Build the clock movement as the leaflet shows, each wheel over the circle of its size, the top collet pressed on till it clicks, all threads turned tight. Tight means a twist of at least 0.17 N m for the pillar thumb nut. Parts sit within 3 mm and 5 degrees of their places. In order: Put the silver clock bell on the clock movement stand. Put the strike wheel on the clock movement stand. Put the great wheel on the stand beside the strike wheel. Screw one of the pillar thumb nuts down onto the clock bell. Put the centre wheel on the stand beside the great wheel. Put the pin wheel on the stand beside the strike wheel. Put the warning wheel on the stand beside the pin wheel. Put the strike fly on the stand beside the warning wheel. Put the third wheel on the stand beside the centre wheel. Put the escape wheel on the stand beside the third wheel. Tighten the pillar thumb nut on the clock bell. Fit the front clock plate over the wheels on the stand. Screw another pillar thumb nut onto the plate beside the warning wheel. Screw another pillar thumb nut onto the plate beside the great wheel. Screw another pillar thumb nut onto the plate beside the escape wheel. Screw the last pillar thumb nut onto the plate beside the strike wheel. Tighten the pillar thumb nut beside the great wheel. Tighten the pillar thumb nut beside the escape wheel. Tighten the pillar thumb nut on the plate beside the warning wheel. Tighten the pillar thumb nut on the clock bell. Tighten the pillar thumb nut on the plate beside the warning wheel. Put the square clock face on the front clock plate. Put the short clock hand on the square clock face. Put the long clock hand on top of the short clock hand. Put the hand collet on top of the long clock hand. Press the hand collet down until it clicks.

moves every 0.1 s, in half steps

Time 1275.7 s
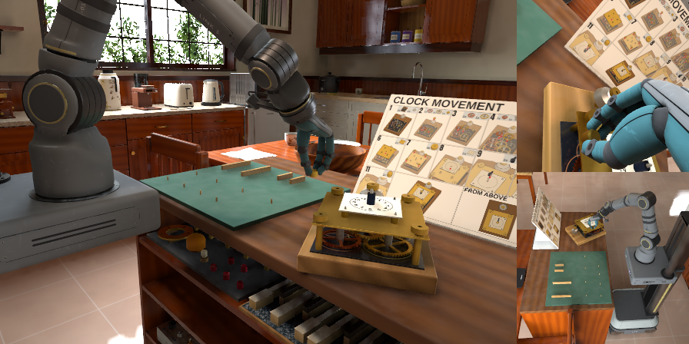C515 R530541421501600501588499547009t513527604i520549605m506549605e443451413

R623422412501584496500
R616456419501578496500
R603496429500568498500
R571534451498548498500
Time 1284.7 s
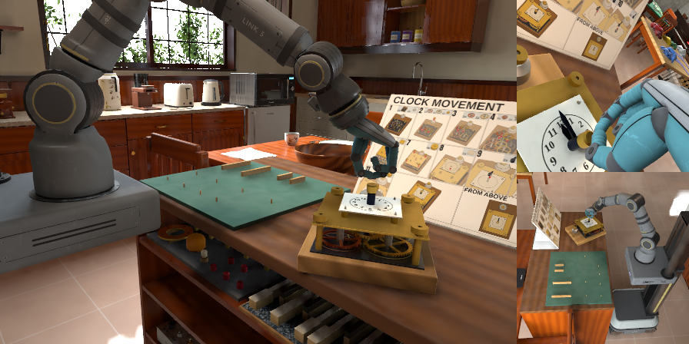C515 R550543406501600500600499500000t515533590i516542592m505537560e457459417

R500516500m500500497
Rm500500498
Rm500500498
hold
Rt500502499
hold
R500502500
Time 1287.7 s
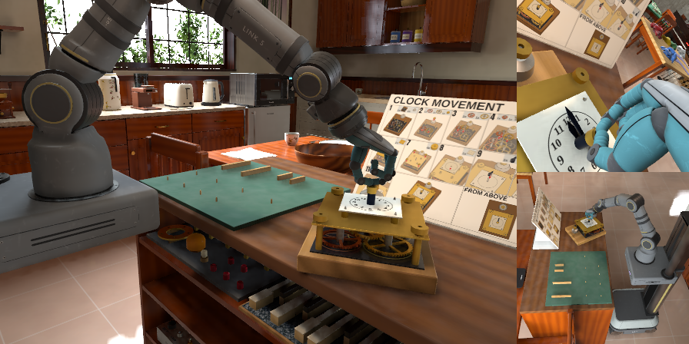C515 R550546406502600500600498500000t513534589i516542589m505538552e458460416

R500536498
hold
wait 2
R502500498t502506499i501495499m500500501
R498490500t501498503i499505502m500500503
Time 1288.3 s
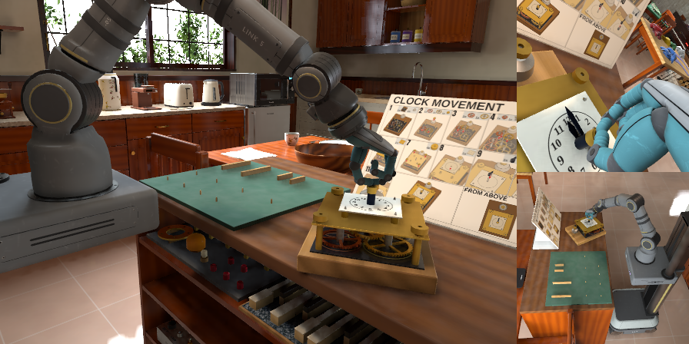C515 R550547406502600500600498500000t513533588i517541589m505538552e459460416

R495456503499504504500t500487504i497518503m500499508
R486420514500508502500t500482502i497524502m500499505
R464406543500522500500t499483500
R439422576498534502500t500489499m500500504
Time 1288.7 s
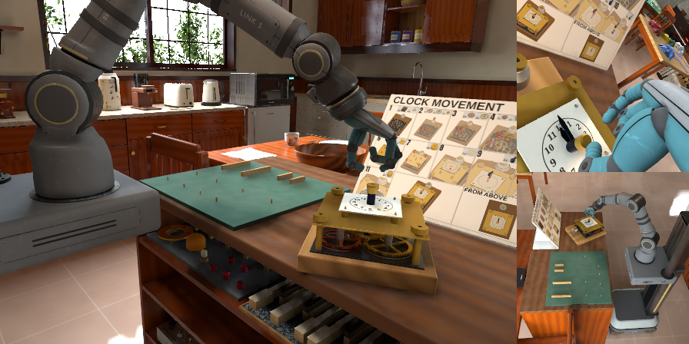C515 R549538408500600500600500496018t513518591i514562592m505537558e453457420

R417454606500548502500e407464574
R407480618499554504500e408472570
R405496620500556502500t500499500e417484563
R412502613500554502500
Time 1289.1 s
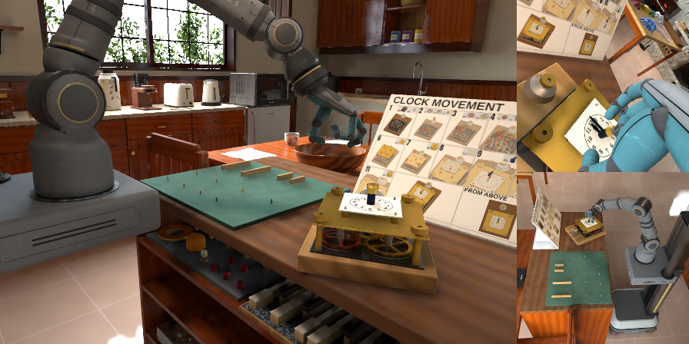C515 R535532425498600501596502470025t514513590i513566592m505537562e439452431

R427502593498544500500
R446502569498534500500
R468500540498522500500
R483500520
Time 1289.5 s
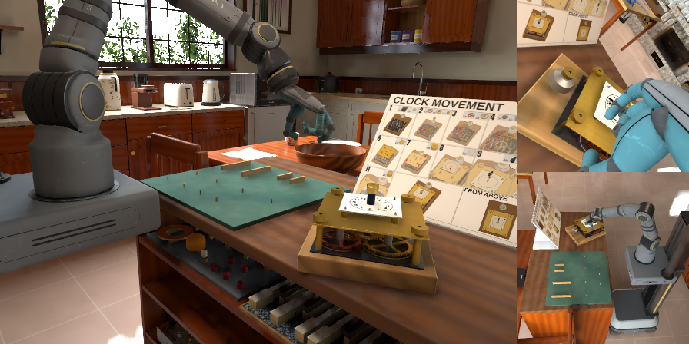C515 R525532438499600501587501451025t513513590i513566592m505537562e431452438

hold
hold
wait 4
R502502500
hold
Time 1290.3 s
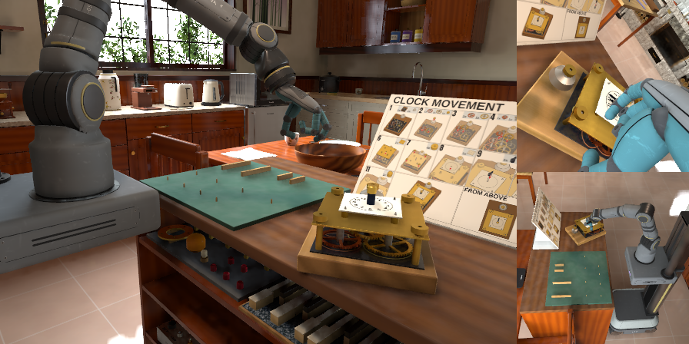C515 R524533439498600500586502449025t513513590i513566592m505537562e431452438

hold
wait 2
Rt500498503i499503504
Rt501493510i499510511
Rt502484513i499518512
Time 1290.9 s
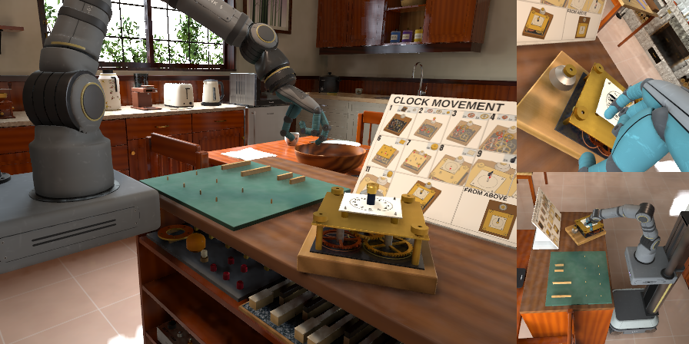C515 R524533439498600500586502449033t514509597i512572600m505537562e431452439

Rt499479510i500519508
Rt500483504
Rt498491500i501505500
Rt499497499
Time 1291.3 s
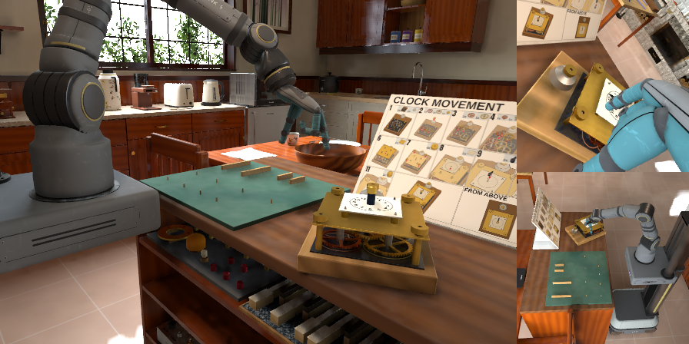C515 R524533439498600500586502449060t513490604i513589604m505537562e431452439

hold
R502498500t499503501i500498501
R502480498t500508501i500492501
R507464493500498500500t500514501i500489501
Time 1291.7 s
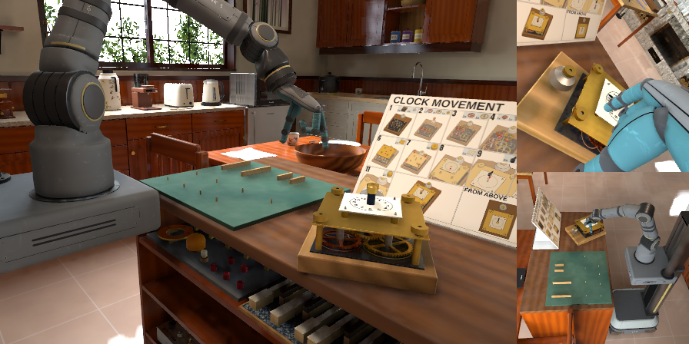C515 R524531439498600500586502449053t513495605i513583605m505537562e431452438

R533470468500492500500t500513500i500488500
R563492438500486500500t500511500i500488500
R591522410500480500500t500511500i500487500
R607542394500476498500t500514500i500487500
